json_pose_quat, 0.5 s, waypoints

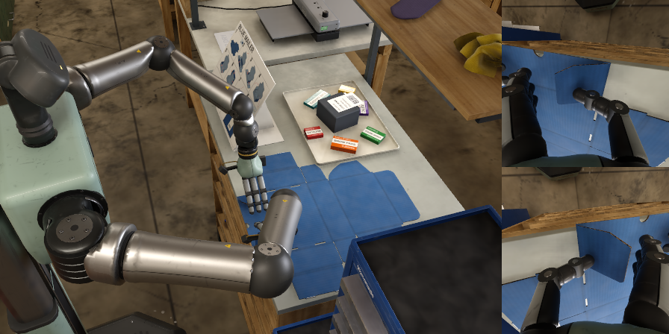R 536 -114 26, 3 27 -96, 14 95 27, 63, tips 0 4 134, 23 84 142, 0 84 142, -23 84 142. L 565 99 28, -4 -28 -96, 13 95 -28, 58, tips 0 -9 133, 23 -85 142, 0 -85 141, -23 -85 141. Base. Camera 157 -859 1225, 27 64 -72, 92 -40 -1
{"right": {"position": [0.536, -0.114, 0.026], "rotation": [0.005, 0.070, 0.988, 0.138], "gripper": 0.063, "thumb": [0.000, 0.004, 0.134], "index": [0.023, 0.084, 0.142], "middle": [0.000, 0.084, 0.142], "ring": [-0.023, 0.084, 0.142]}, "left": {"position": [0.565, 0.099, 0.028], "rotation": [0.012, -0.066, -0.988, 0.140], "gripper": 0.058, "thumb": [0.000, -0.009, 0.133], "index": [0.023, -0.085, 0.142], "middle": [0.000, -0.085, 0.141], "ring": [-0.023, -0.085, 0.141]}, "base": [0.000, 0.000, 0.000]}

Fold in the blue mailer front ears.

{"right": {"position": [0.539, -0.102, 0.006], "rotation": [0.024, 0.069, 0.932, 0.356], "gripper": 0.061, "thumb": [0.000, 0.004, 0.141], "index": [0.023, 0.085, 0.142], "middle": [0.000, 0.085, 0.142], "ring": [-0.023, 0.085, 0.142]}, "left": {"position": [0.565, 0.088, 0.008], "rotation": [0.024, -0.061, -0.931, 0.359], "gripper": 0.067, "thumb": [0.000, 0.002, 0.137], "index": [0.023, -0.085, 0.141]}}
